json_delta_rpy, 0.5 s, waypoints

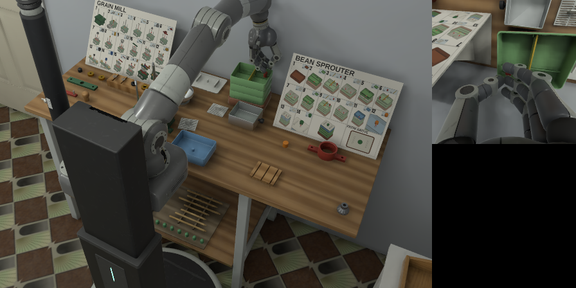R 818 -59 183, 8 -21 -97, -10 97 -22, 0, tips 0 -11 174, 30 5 177, 0 9 178, -30 5 177. Base. Camera -669 -622 1282, 63 33 -70, 48 -87 2

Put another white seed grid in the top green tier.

{"arm": {"position": {"x": -28.0, "y": 18.0, "z": 22.6}, "rotation": {"roll": 1.5, "pitch": 0.5, "yaw": -7.2}, "grip": 0.06, "thumb": {"thumb_x": 0.0, "thumb_y": -8.7, "thumb_z": 1.3}, "index": {"index_x": 0.0, "index_y": 9.8, "index_z": 1.0}, "middle": {"middle_x": 0.0, "middle_y": 8.1, "middle_z": 0.5}, "ring": {"ring_x": 0.0, "ring_y": 10.3, "ring_z": 1.0}}}
